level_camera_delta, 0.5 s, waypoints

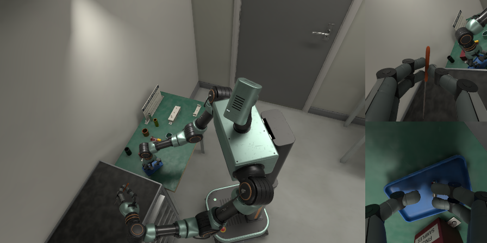R -380 1513 713, 0 100 0, -93 0 -36, 15, tips 0 -17 130, 12 15 131, -12 15 130. L -407 1105 408, -39 22 90, 69 71 13, 0, tips 0 10 146, 12 -7 146, -12 -8 146. Base. Camera 1533, -10 81 57, 99 12 0

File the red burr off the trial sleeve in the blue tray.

R500508499500500501501t500500500i500501500m500500500 L500500500500500500501t500485493i500510496m500512494 B500500500
